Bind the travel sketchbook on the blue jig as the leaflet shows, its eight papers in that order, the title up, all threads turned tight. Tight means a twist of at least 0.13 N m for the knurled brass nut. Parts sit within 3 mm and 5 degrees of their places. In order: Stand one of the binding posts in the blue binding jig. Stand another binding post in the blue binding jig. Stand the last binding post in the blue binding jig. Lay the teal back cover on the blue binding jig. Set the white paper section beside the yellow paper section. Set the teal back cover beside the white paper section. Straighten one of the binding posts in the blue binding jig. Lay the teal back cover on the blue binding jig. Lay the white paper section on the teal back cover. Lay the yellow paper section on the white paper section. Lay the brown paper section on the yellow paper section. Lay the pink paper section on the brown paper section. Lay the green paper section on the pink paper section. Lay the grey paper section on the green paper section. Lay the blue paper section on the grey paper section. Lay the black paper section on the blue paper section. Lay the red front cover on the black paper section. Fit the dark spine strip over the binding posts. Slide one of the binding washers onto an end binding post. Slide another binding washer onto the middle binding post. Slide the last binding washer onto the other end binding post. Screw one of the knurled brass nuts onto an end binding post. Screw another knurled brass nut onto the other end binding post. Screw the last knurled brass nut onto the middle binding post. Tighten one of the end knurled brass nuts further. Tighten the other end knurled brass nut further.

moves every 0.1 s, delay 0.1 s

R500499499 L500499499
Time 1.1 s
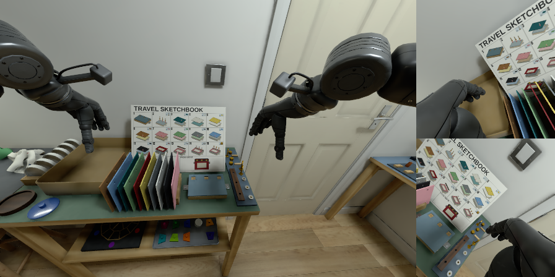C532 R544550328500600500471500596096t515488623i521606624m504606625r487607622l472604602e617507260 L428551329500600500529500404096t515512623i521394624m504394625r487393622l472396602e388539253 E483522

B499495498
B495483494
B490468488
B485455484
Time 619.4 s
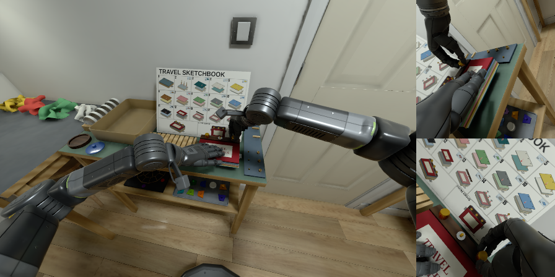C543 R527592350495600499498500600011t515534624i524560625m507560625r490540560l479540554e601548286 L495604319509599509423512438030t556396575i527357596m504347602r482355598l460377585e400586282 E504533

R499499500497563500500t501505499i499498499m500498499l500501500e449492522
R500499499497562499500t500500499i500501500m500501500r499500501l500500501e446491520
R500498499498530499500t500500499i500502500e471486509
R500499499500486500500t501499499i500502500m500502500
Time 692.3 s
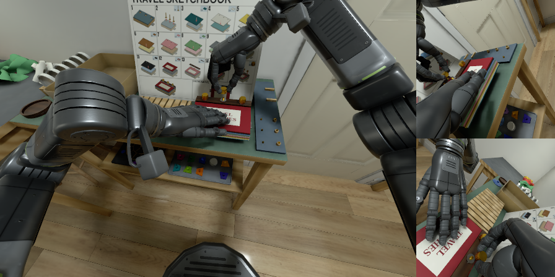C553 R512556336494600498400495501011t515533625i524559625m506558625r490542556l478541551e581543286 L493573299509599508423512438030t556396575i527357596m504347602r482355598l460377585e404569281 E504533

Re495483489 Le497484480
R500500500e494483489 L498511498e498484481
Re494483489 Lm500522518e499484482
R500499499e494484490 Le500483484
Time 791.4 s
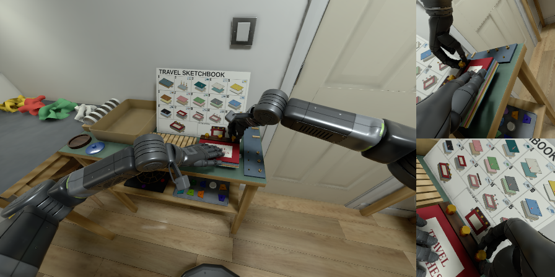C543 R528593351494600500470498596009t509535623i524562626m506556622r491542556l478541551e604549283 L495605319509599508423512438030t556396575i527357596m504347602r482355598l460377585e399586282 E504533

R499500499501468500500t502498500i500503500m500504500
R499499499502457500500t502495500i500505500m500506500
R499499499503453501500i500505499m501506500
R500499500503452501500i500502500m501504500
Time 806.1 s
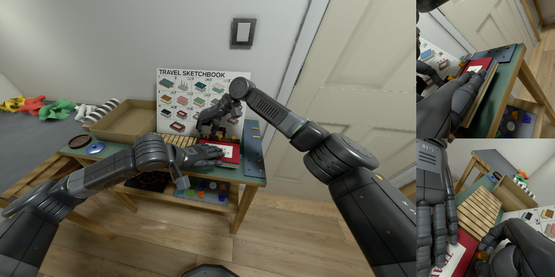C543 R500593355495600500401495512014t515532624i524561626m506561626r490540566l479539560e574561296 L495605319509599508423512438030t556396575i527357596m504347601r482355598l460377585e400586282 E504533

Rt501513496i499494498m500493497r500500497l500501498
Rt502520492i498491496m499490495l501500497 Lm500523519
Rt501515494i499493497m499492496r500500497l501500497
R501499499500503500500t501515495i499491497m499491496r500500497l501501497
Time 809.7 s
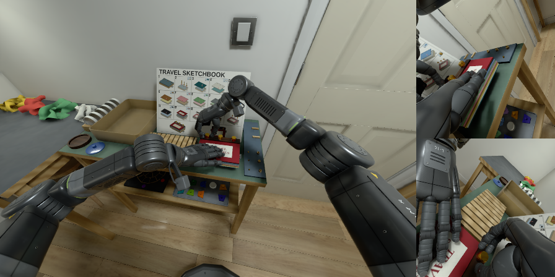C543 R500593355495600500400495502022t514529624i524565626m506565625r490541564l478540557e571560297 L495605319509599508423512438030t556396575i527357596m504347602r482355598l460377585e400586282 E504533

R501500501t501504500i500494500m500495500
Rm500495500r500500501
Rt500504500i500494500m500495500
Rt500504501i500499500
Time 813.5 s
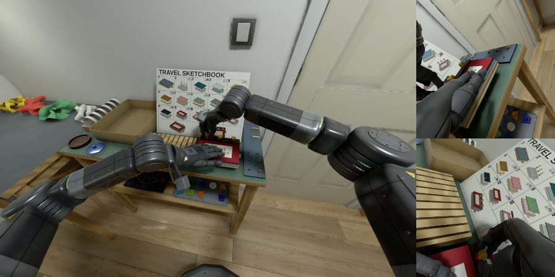C543 R501594356495600500441497580011t511533623i524562626m505556623r490543556l478542551e583554294 L495605319509599509423512438030t556396575i527357596m504347602r482355598l460377585e400586282 E504533

R496499497502451500500t503493500i500505499m501509501r500499502
R496499497503449500500t503493501i499503499m501511502r500498506l501498505 Lm501521518
R499500499503449500500t502498501i499500500m502508501r500499504l501499504
R500499499502457501500t501501501m501502501r500497504l501498504
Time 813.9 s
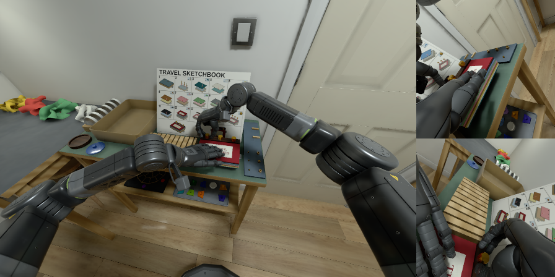C543 R500594355495600500405496531025t515527624i524567625m506566625r490541560l478540554e580559295 L495605319509599508423512438030t556396575i527357596m505347602r482355598l460377585e400586282 E504533

R500500499501475501500i500498500m500499500r500499505l500500504
Rl500500504
Rm500498500
Rt499501500m500499500 Lm500521518
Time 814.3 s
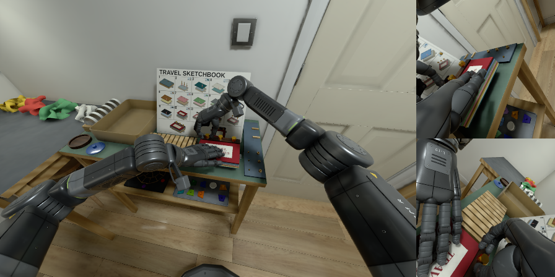C543 R499593355494600500400494501023t516528625i524565626m506566625r490540565l478539559e571560297 L495605319509599508423512438030t556396575i527357596m505347602r482355598l460377585e400586282 E504533

Rt499498500i500502500m500502500r500500501
Rt498495500i500505500m500505500
Rt498494500m500504500
Rt498494500
Rt499495500
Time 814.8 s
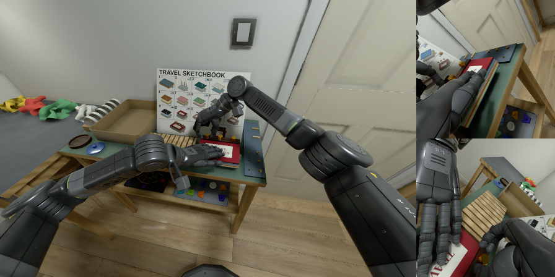C543 R499593355494600500400494501028t515526624i524569626m506569625r490540566l478539560e571560297 L495605319509599508423512438030t556396575i527357596m504347602r482355598l460377585e400586282 E504533

Rt499495500
R501499500 L499508498
R502491499 L499499498
R502480499t500495500i500503500m500503500 L499488499
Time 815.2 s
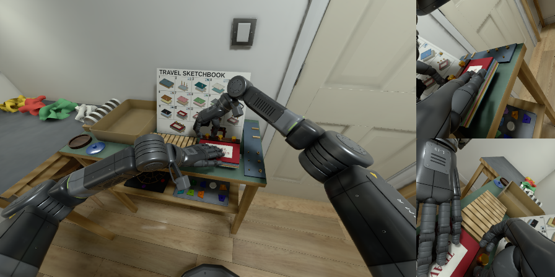C543 R499593355495600500400495501033t514522624i524570626m506570625r490540566l478539560e571560297 L495605319509599508423512438030t556396575i527357596m504347602r482355598l460377585e400586282 E504533

R507470494t500492500i500508500m500509500e508484500 L498478498
R512466487t501489500i500513500m500514500e517483498 L494472496m500519514
R520463479t501490500i500512500m500513500 L485466490
R526461474 L475460485m499497498
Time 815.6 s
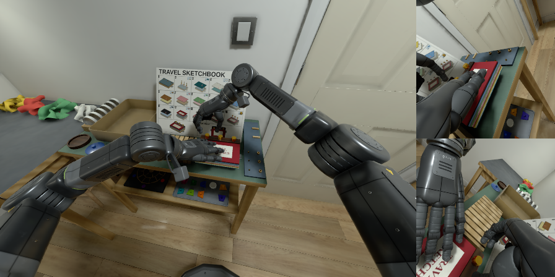C543 R502583352495600500400495502053t515513624i524580626m506581625r490540566l478539560e574555296 L493596317505600504422507437020t556396575i527357596m505367619r482355598l460377585e401581284 E504533

R530460471m500503500 L466457480m500485489
R530462471 L463458479m500484487
R525468476 L467465481m500488490
R519476482 L476474485m500491491
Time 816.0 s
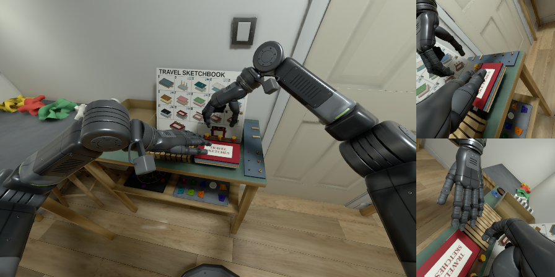C543 R513568342494600501400494502062t515508624i524585626m507586625r490540566l478539560e587550292 L480581310504600504422506437026t556396575i527357596m505354609r482355598l460377585e393572282 E504533

R511487490 L486485491
R505494495
L499498499
hold
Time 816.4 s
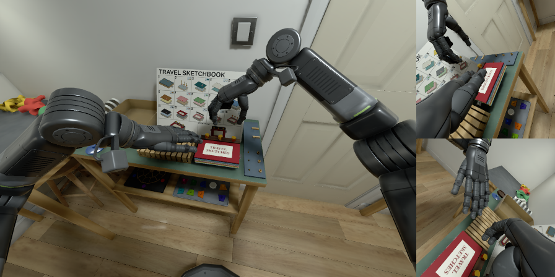C543 R517563338495600500400495502062t515508624i524585626m507586625r490540566l478539560e592548290 L475576308504600504422506437030t556396575i527357596m505347602r482355598l460377585e388568278 E504533

hold
hold
hold
hold
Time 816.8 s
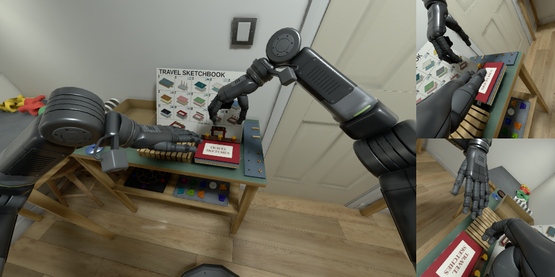C543 R517563338495600500400495502062t515508624i524585626m507586625r490540566l478539560e592548290 L475576308504600503422505437030t556396575i527357596m505347602r482355598l460377585e388568278 E504533

hold
hold
hold
hold
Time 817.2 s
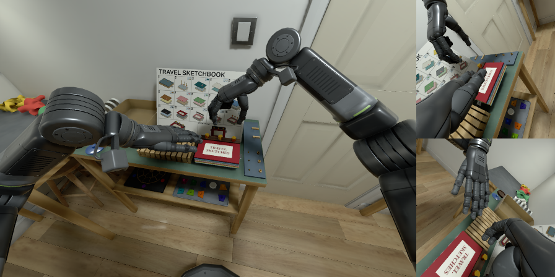C543 R517563338495600500400495501062t515508624i524585626m507586625r490540566l478539560e592548290 L475576308504600503422505437030t556396575i527357596m505347602r482355598l460377585e388568278 E504533

hold
hold
hold
hold
hold
hold
hold
hold
hold
hold
hold
hold
hold
hold
hold
hold
hold
hold
hold
hold
hold
hold
hold
hold
hold
hold
hold
R501499499
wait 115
done
